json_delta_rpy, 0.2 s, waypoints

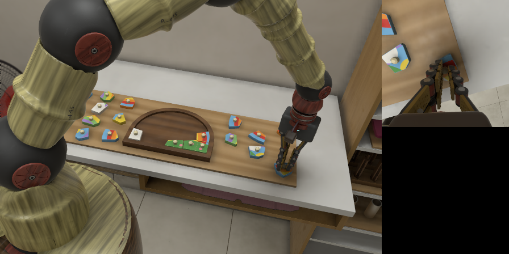R 533 -391 41, -1 1 -100, -8 -100 -1, 10. Base. Camera -235 -397 792, 69 28 -67, 42 -91 5

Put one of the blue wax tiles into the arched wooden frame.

{"arm": {"position": {"x": 0.9, "y": -0.6, "z": 0.6}, "rotation": {"roll": -0.2, "pitch": 0.1, "yaw": 0.9}, "grip": 0.00}, "base": {"forward": 0.1, "left": -0.9, "turn_left": 0.0}}
